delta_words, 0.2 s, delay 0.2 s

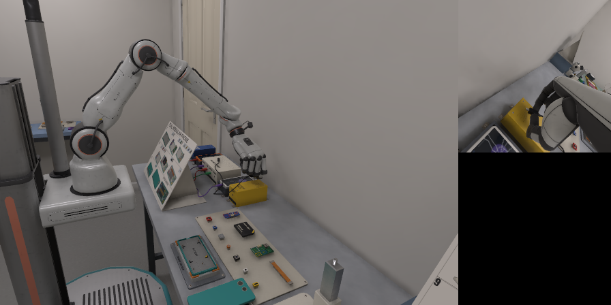R 119 491 1057, 3 100 -3, 63 -4 -77, 0, tips 24 53 154, 26 81 156, 9 64 89, -14 60 80, -31 60 72. Base. Camera 590, 1 33 94, 100 -4 0

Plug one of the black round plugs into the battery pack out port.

R left 6 up 2 near 4 tipaway 4 cw 4 tipright 9t501509496i501490496m500500500r500500500l501500500
